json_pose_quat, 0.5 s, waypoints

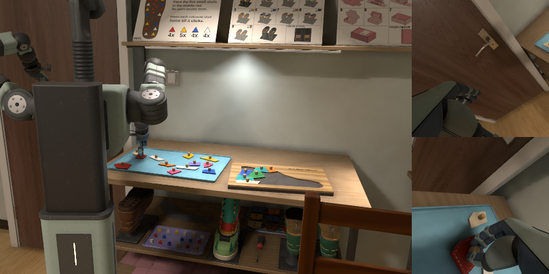R 570 -89 809, -2 -1 -100, 99 13 -2, 7, tips 12 29 105, 20 50 106, 5 49 106, -9 34 54. L 441 300 1116, 0 0 -100, -100 0 0, 81, tips 13 10 103, 18 -89 104, 3 -89 105, -11 -90 102. Base. Camera -1144 -366 1364, 96 -2 -26, -2 -100 2
{"right": {"position": [0.570, -0.089, 0.809], "rotation": [0.003, -0.659, -0.752, 0.009], "gripper": 0.007, "thumb": [0.012, 0.029, 0.105], "index": [0.020, 0.050, 0.106], "middle": [0.005, 0.049, 0.106], "ring": [-0.009, 0.034, 0.054]}, "left": {"position": [0.441, 0.300, 1.116], "rotation": [0.001, 0.707, -0.707, -0.001], "gripper": 0.081, "thumb": [0.013, 0.010, 0.103], "index": [0.018, -0.089, 0.104], "middle": [0.003, -0.089, 0.105], "ring": [-0.011, -0.090, 0.102]}, "base": [0.000, 0.000, 0.000]}

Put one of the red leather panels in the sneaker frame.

{"right": {"position": [0.569, -0.089, 0.824], "gripper": 0.000, "thumb": [0.013, 0.034, 0.104], "index": [0.019, 0.049, 0.105], "middle": [0.005, 0.046, 0.105], "ring": [-0.009, 0.034, 0.053]}, "left": {"position": [0.440, 0.300, 1.116], "rotation": [0.000, 0.707, -0.707, -0.001]}}
